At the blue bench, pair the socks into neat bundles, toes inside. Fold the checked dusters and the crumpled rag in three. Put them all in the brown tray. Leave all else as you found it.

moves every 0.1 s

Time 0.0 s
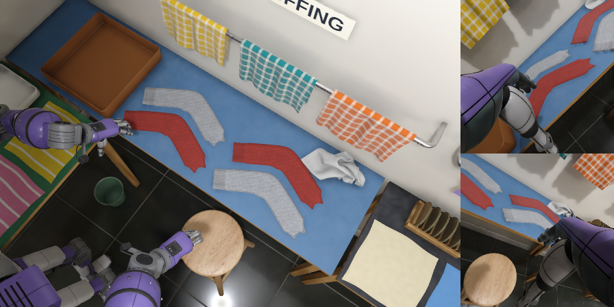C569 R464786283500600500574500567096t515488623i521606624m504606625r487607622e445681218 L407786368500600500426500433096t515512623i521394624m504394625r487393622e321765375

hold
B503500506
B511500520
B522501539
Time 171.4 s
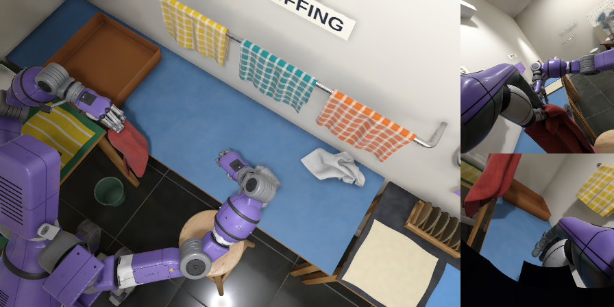C569 R498795348486597520444475579026t515526625i521567625m504568625r488568621e476787275 L416757368548584476424554537000t517462624i522447626m509447627r488453622e319777396

L494506500500489501500
L494506500501489501500e480494498
L495506500501488501500e481491497
L495506500500488501500
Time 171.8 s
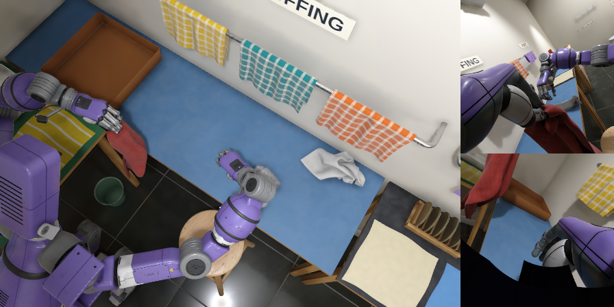C569 R498795348486597520444475579026t515526625i521567625m504568625r488568621e476787275 L414759368550585484419552526000t517462624i522447626m509447627r488453622e311774395

L495507500500488501500
L495508501500488501500
L495507501500488500500
L495507500500488501500
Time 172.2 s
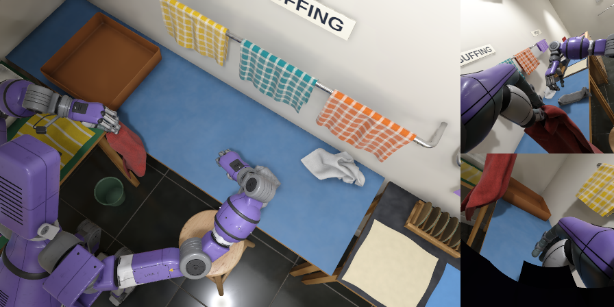C569 R498795348486597520444475579026t515526625i521567625m504568625r488568621e476787275 L412763369551586494415551510000t516462624i522447626m509447627r488453622e305772394

L495507500500488501500
L495508500501488501500
L495509501501488501500
L496508501500488501500
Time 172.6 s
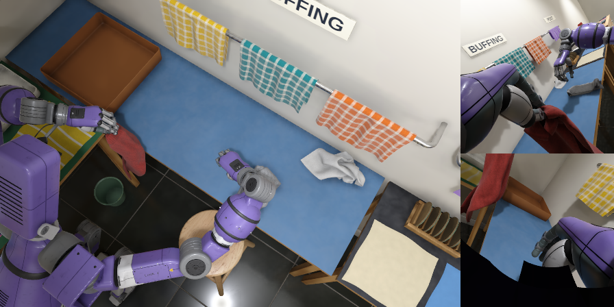C569 R498795348486597520444475579026t515526625i521567625m504568625r488568621e476787275 L410766369550586503414550495000t516462624i522447626m509447627r488453622e302770393

L496508501499488502500
L496509501499489502500
L496510500499489502500
L495510501499488502500e500492498
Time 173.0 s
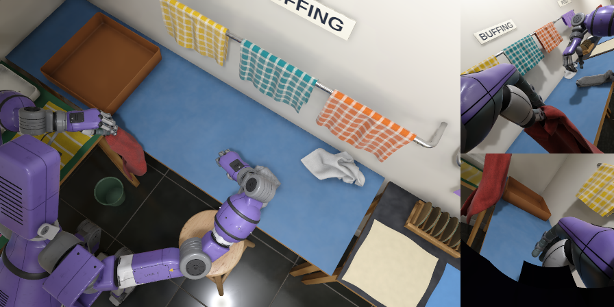C569 R498795348486597520444476579026t515526625i521567625m504568625r488568621e476787275 L408770370547588510415548480000t515462624i522447626m509447627r488453622e302769393

L495510501499488502500
L496511501499488502500
L496512501499488502500
L496512501500488502500
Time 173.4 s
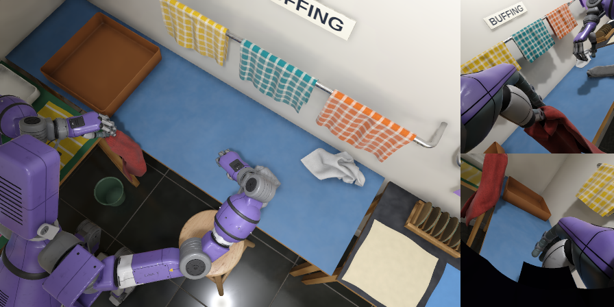C569 R498795348486597520444476579026t515526625i521567625m504568625r488568621e476787275 L406774371543589516418546465000t515461624i522447626m509447627r488453622e303766392

L496512501500488503500
L496513501499488503500
L497513501499489502500
L498508501
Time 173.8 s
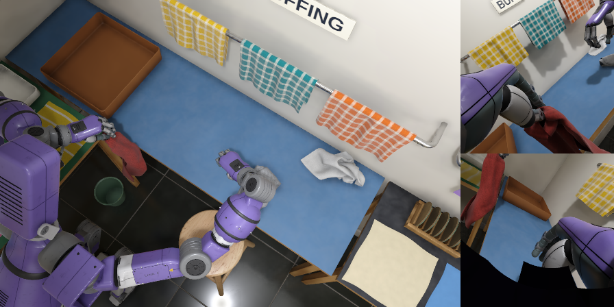C569 R498795348486597520444476579026t515526625i521567625m504568625r488568621e476787275 L404780372537590522424543451000t515461624i522447626m509447627r488453622e307764392

hold
hold
hold
L499506501499495501500
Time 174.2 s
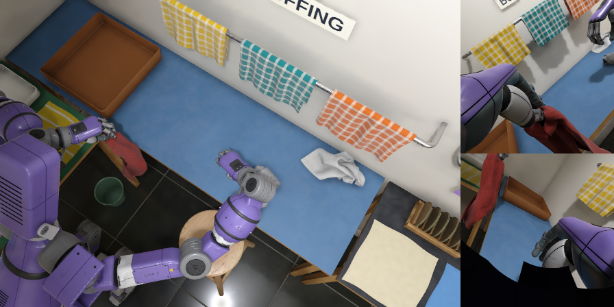C569 R498795348486597520444476579026t515526625i521567625m504568625r488568621e476787275 L404780372536590522425543450000t515461624i522447626m509447627r488453622e308764392

L498512501499490502500
L497515501499488502500
L497514501499488502500e515493499
L497516502499488502500
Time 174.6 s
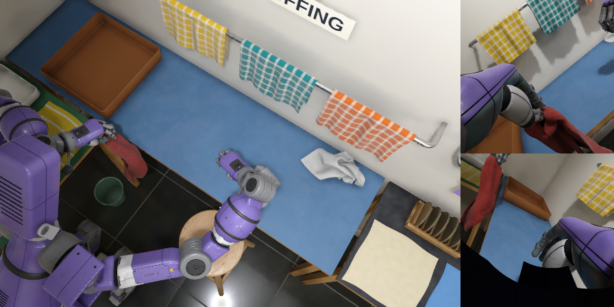C569 R498795348486597520444476579026t515526625i521567625m504568625r488568621e476787275 L403785372531591525431540440000t514461624i522448626m509447627r488453622e313763393

L498516502499488502500
L499517502499489502500
L499518503498489502500
L500520503498490502500
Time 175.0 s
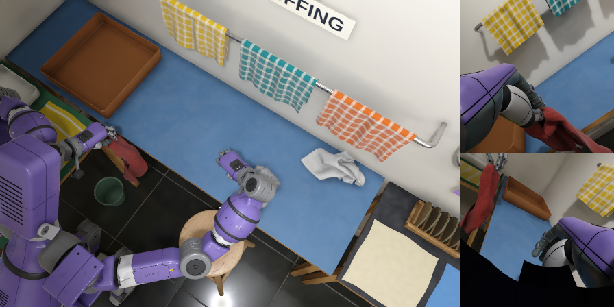C569 R498795348486597520444476579026t515526625i521567625m504568625r488568621e476787275 L401793373524593528442537427000t514461624i522448626m509446627r488453622e320763393

L501523504497490502500
L502526505497490502500e517508501
L503527506497490502500e516508501
L504527506497490502500e516503499
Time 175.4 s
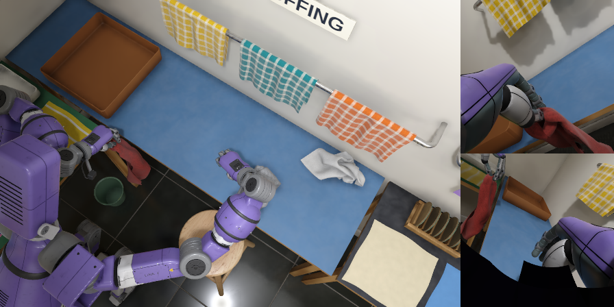C569 R498795348486597520444476579026t515526625i521567625m504568625r488568621e476787275 L402802375518594528451533419000t513461624i522448626m509446627r488453622e327766393

L505526507497491502500e513498498
L506523508498491502500e514499498
L505521509497491502500e512499498
L506515510497492501500e508496498
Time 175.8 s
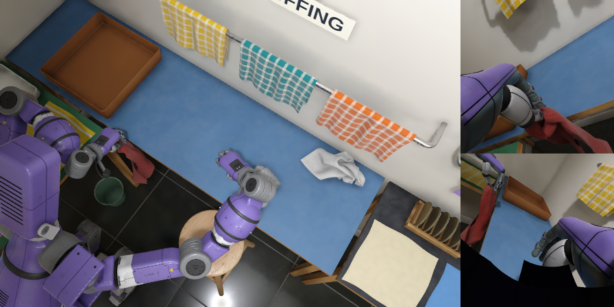C569 R498795348486597520444476579026t515526625i521567625m504568625r488568621e476787275 L404813378511596525463528411000t513461624i522448626m509446627r488453622e332766393

L507510511498494501500e505496499
L509509513
L510507516500501500500
L512507520
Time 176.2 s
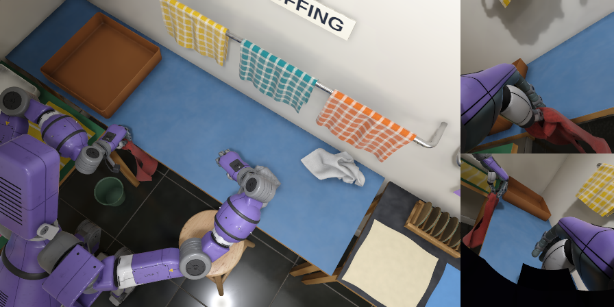C569 R498795348486597520444475579026t515526625i521567625m504568625r488568621e476787275 L407817383508597524467526409000t513461624i522448626m509446627r488453622e334766393

L514505522500503500500
L515504521
L515502521501502499500
L514501520501503499500
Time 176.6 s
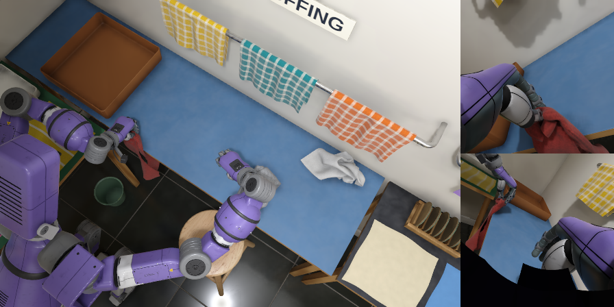C569 R498795348486597520444476579026t515526625i521567625m504568625r488568621e476787275 L412819392509597524464525410000t513461624i522448626m509446627r488453622e333769393

L513500520502503499500
L513498520502503499500
L513497519502503498500
L512497518502503498500
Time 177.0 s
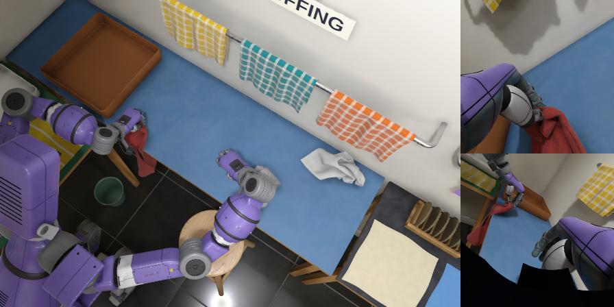C569 R498795348486597520444476579026t515526625i521567625m504568625r488568621e476787275 L419819401511596526460528413000t513461624i522448626m509446627r488453622e333771394

L511497516502503499500
L509496513502502499500
L506497509502502499500
L503498505
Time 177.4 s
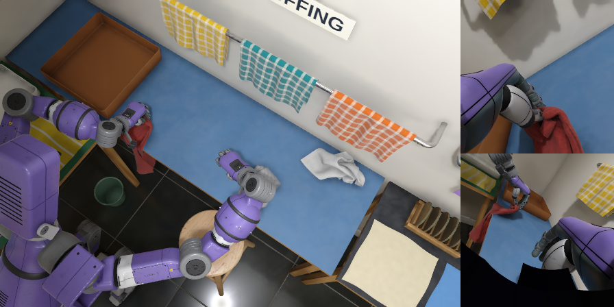C569 R498795348486597520444476579026t515526625i521567625m504568625r488568621e476787275 L423817406514595528458531415000t513461624i522448626m509446627r488453622e333771394

hold
hold
hold
hold
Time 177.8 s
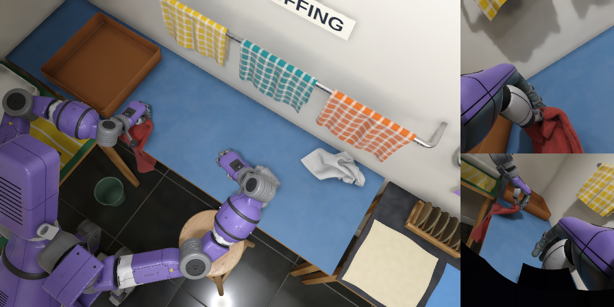C569 R498795348486597520444476579026t515526625i521567625m504568625r488568621e476787275 L423817407514595528458531415000t513461624i522448626m509446627r488453622e333771394

hold
hold
hold
R500500500500501500500 L502500504
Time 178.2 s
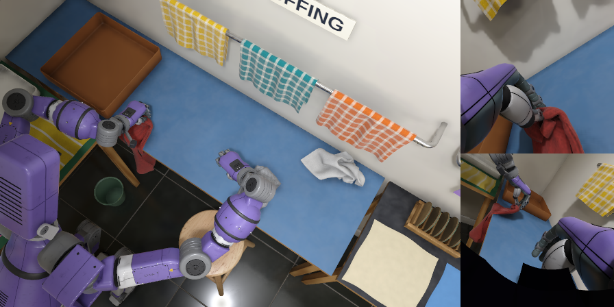C569 R498795348486597520444476579026t515526625i521567625m504568625r488568621e476787275 L423817407514595528458531415000t513461624i522448626m509446627r488453622e333771394

R500500500500502500500 L505500509501501499500
R500499499501503500500 L508499513501502499500
R500499499501504501500 L509498516502503499500e501501500
R499499499501505501500 L511498517503503498500e501500500
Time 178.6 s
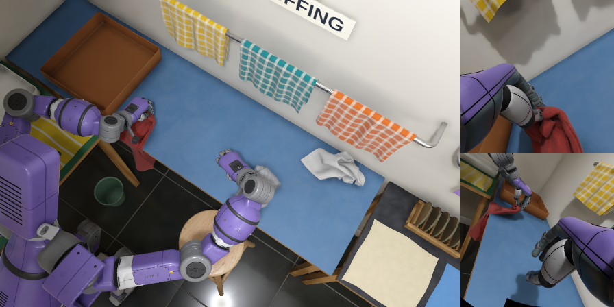C569 R498795348487597521446475581026t515526625i521567625m504568625r488568621e476788273 L425817411515595529456532416000t513461624i522448626m509446627r488453622e333772394

R499499499500504501500 L512498517503503498500e504499499
R499499499501504500500 L512498516502502498500e506501499
R500499498501504500500 L512497515502502498500
R500501498500505501500 L512499514502503499500
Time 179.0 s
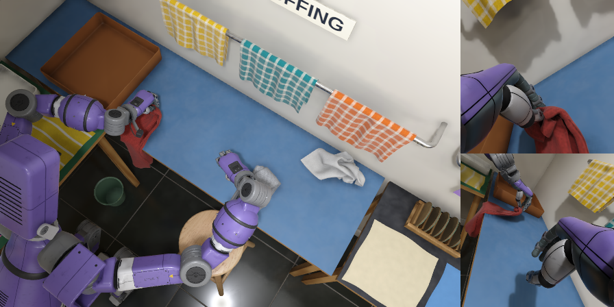C569 R498795347488596523453474584026t515526625i521567625m504568625r488568621e476790269 L431816418519593531454536419000t513461624i522448626m509446627r488453622e335773394

R499498499501504501500 L513497514503503498500
R499499499501504501500 L513497514503503498500
R499499498501504500500 L514497513503503498500
R499499498500504500500 L515497513502504498500
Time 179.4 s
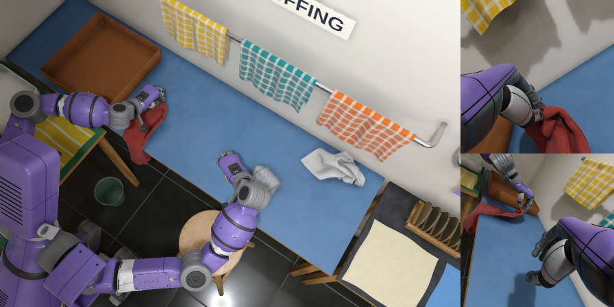C569 R497794347488596525457473586026t515526625i521567625m504568625r488568621e476791266 L436815424522592534452540422000t513461624i522448626m509446627r488453622e338774393

R499499498500504500500 L515498512502505498500
R499499498500504500500 L516497512502506498500
R499499498500504500500 L516496511503506498500e509500498
R499499498500504500500 L517496510503505498500
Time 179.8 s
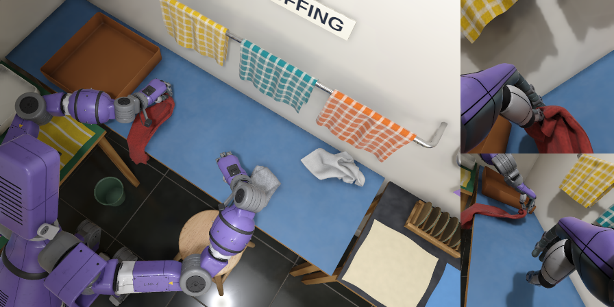C569 R497794346490596525463473589026t515526625i521567625m504568625r488568621e476791263 L443814429527590535446544428000t513461624i522448626m509446627r488453622e341775392

R498499498500504500500 L518495509503505498500
R498498498500504500500 L518495509502506498500
R498499498500503500500 L518496508502506498500
R499499498500503500500 L517496507502506498500
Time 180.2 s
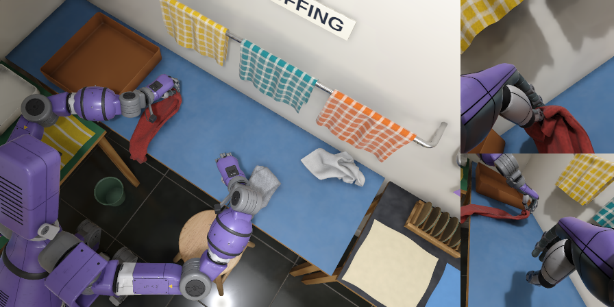C569 R496793345491596526468473591026t515526625i521567625m504568625r488568621e476792260 L451812433531588535442547434000t514461624i522448626m509446627r488453622e346776391

R499499498500504501500 L517496505503506498500
R498498498500504501500 L516496505502506497500
R498499498500503500500 L517496504502507497500
R499499498500503499500 L518495503501507498500
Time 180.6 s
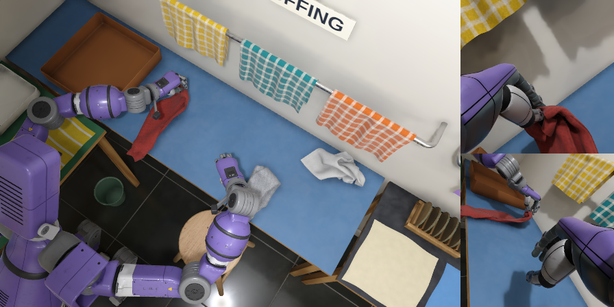C569 R496793345492596526473473592026t515526625i521567625m504568625r488568621e476792258 L458810435537586534438551440000t514461624i522448626m509446627r488453622e351778389

R499499497500503500500 L518495501501507499500
R499498497501503500500 L519495500501507498500e515498492
R498499498501503500500 L519496499502507498500
R498499498500503500500 L519495497502507498500
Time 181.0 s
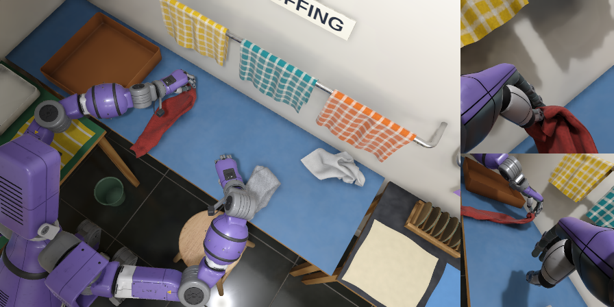C569 R495792344494596527477472593026t515526625i521567625m504568625r488568621e476792255 L466808435542585532433553448000t514461624i522448626m509446627r488453622e357777386

R499499498500503500500 L519496496501507498500
R499499499500503500500 L518496496501506498500
R499499499500503500500 L517496496501505499500
R499499498 L514497496501504499500
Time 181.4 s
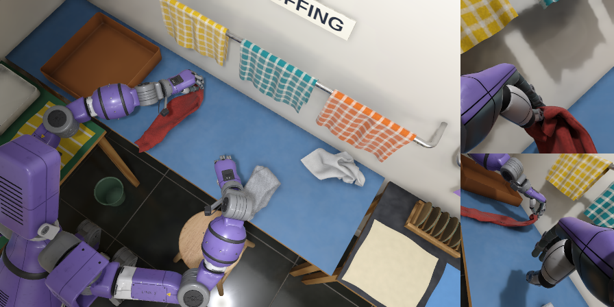C569 R495792343495596527481472594026t515526625i521567625m504568625r488568621e476792253 L474806433547584529430555455000t514461624i522448626m509446627r488453622e364779382

R499499498500502500500 L510497497501503499500
L505499499501502499500
L502499500
hold
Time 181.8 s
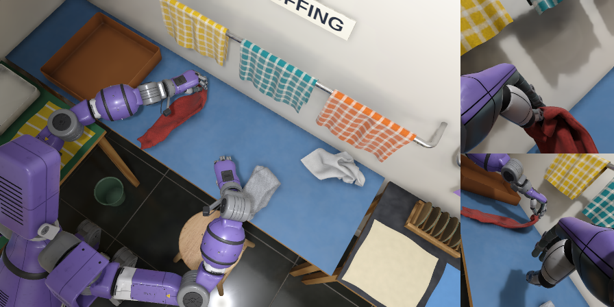C569 R494792343495596527483472595026t515526625i521567625m504568625r488568621e476792252 L477806432549583528429556458000t514461624i522448626m509446627r488453622e367780380

hold
hold
hold
L497497499500499501500
L494494498499499501500
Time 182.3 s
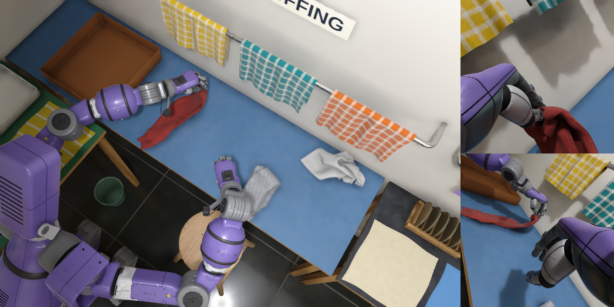C569 R494792343495596527483472595026t515526625i521567625m504568625r488568621e476792252 L477805432548583529429556457000t514461624i522448626m509446627r488453622e367779380

R500500500 L491490497499498501500
L489489496499497502500
L487488494499496503500e485482506
L487489494498496502500
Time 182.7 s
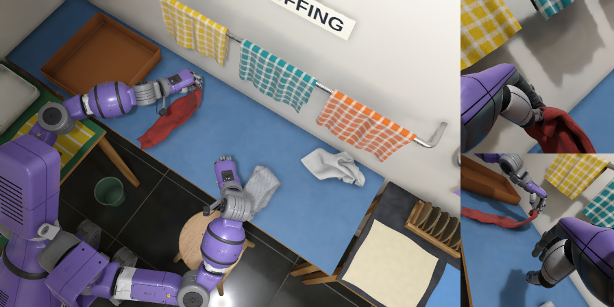C569 R495792343495596527483472594026t515526625i521567625m504568625r488568621e476792252 L471800430544585530430553453000t514461624i522448626m509446627r488453622e362774383

L487490494498496502500
L487491493498496502500
L486491493499496502500
L487493493499497502500
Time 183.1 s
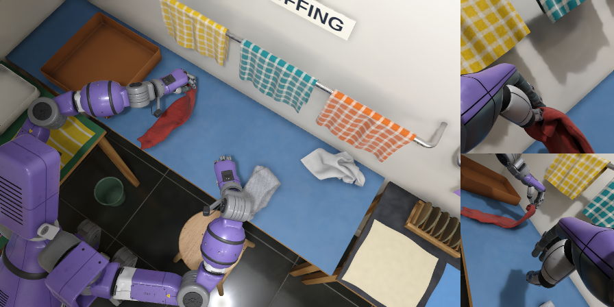C569 R495792343495596527483472594026t515526625i521567625m504568625r488568621e476791252 L466797428541586530431551448000t514461624i522448626m509446627r488453622e356769385

L487495493498497503500
L486496492498497503500
L486495491498497502500
L486495492498497502500
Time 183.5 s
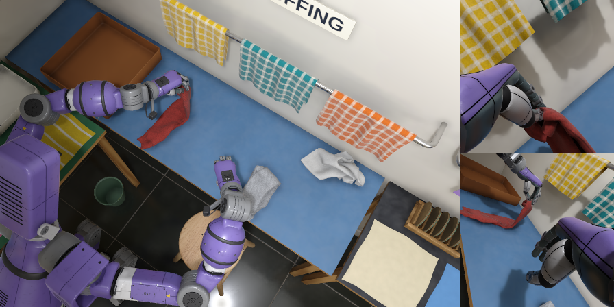C569 R494792343495596527483472595026t515526625i521567625m504568625r488568621e476791252 L460795424537588530432547444000t514461624i522448626m509446627r488453622e351766387

L485496492498496502500
L485497491498496502500e488489501
L485497490498497503500
L485497491498497503500
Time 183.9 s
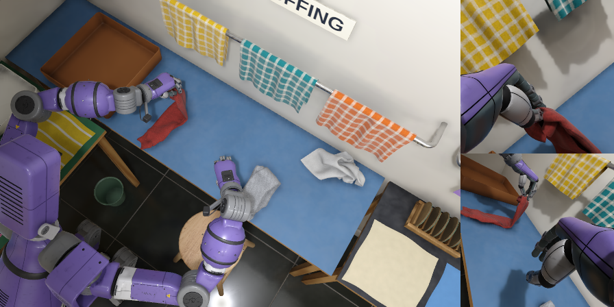C569 R494792343495596527483472595026t515526625i521567625m504568625r488568621e476792252 L454794421533590529434544440000t514461624i522448626m509446627r488453622e346762388

L486498491498496502500
L487499490498496502500
L488499489498497503500
L488500489498498503500
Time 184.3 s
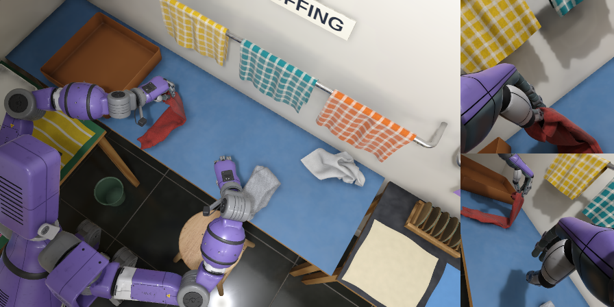C569 R494792343495596527483472595026t515526625i521567625m504568625r488568621e476792252 L448793416528592529436540435000t514461624i522448626m509446627r488453622e343760388

L488502489498498502500
L488504490497498502500
L489505489497498503500e494493499
L490506489497498503500
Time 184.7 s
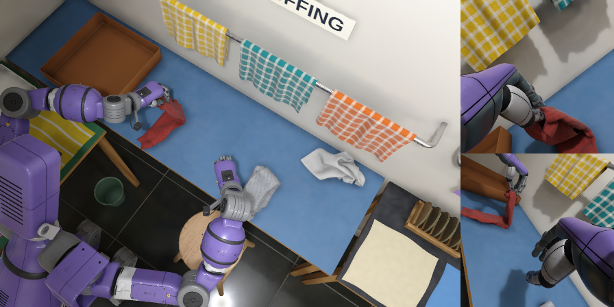C569 R494792343495596527483472595026t515526625i521567625m504568625r488568621e476792252 L443795412525593526436536432000t513461624i522448626m509446627r488453622e340758388

L494504493
hold
hold
hold
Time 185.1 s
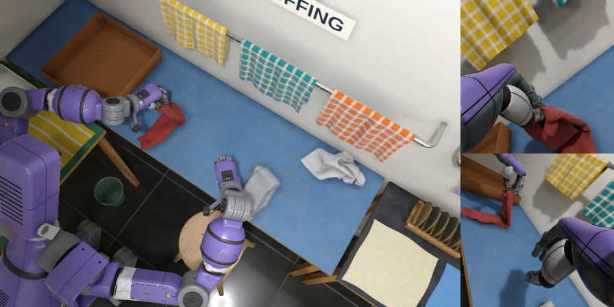C569 R494792343495596527483472595026t515526625i521567625m504568625r488568621e476791252 L442796410524594525437535431000t513461624i522448626m509446627r488453622e339757388

L496503495499499501500
L491507491498498502500
L489510489498498502500
L490511489498498502500
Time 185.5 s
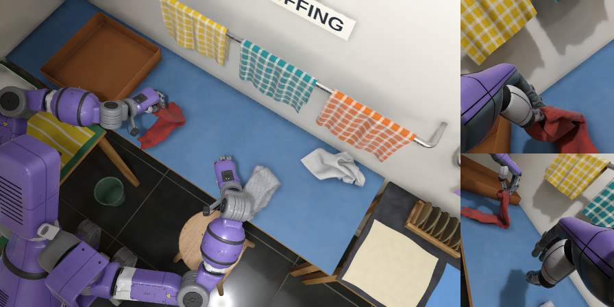C569 R494792343495596527483472595026t515526625i521567625m504568625r488568621e476791252 L439798408522595524437532429000t513461624i522449626m509446627r488453622e337757389

L490511489497498502500
L490510490497498503500
L491510490497498503500
L492511491497498502500
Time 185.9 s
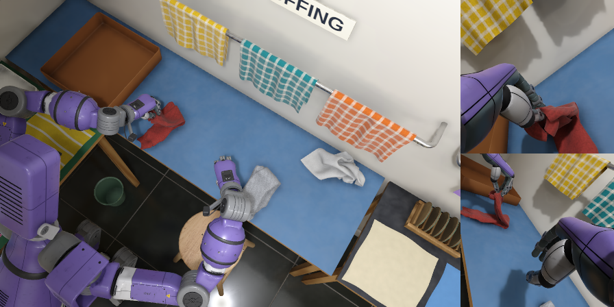C569 R494792343495596527483472595026t515526625i521567625m504568625r488568621e476791252 L434803403517596521439527426000t513461624i522449626m509446627r488453622e336758389

L492511491497498502500
L492511491497499503500e498499500
L492512490497499503500e499497499
L492512491497499502500e498499500
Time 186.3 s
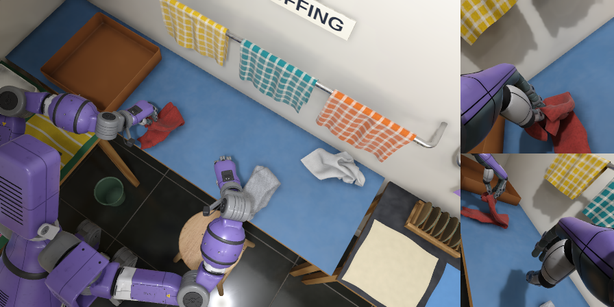C569 R494792343495596527483472595026t515526625i521567625m504568625r488568621e476792252 L431807399514597517439523424000t513461624i521449626m509446627r488453622e335758389

L492513491497498502500e499502501
L493513491497498503500e500505502
L494513491497499503500e501503501
L494513491497499503500e501503501
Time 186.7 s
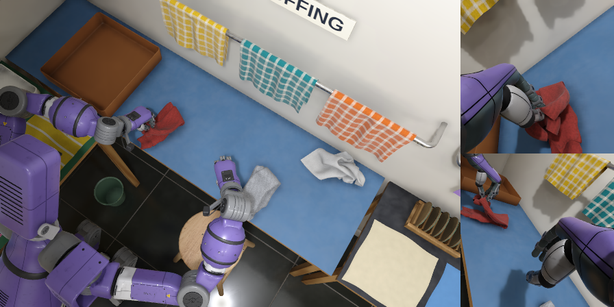C569 R495792343495596527483472595026t515526625i521567625m504568625r488568621e476792252 L428813395510599513440517422000t513461624i521449626m509446627r488453622e335759390

L493514491497499502500
L493514491497499502500
L493514492497498502500
L494513492497498502500
